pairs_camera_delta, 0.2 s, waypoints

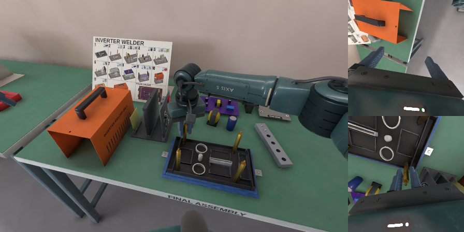R 39 53 573, 1 76 65, -96 19 -22, 20. L -377 22 328, 6 41 91, -26 89 -38, 110. Base. Head 6 41. Camera 1297, 0 -76 -65

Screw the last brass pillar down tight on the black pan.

R: position x=+0 y=+0 z=+0 rotation rx=+0.0 ry=+0.2 rz=+0.2 grip=-10 | L: position x=+0 y=+0 z=+0 | base forward=+0 left=+0 turn_left=+0.0
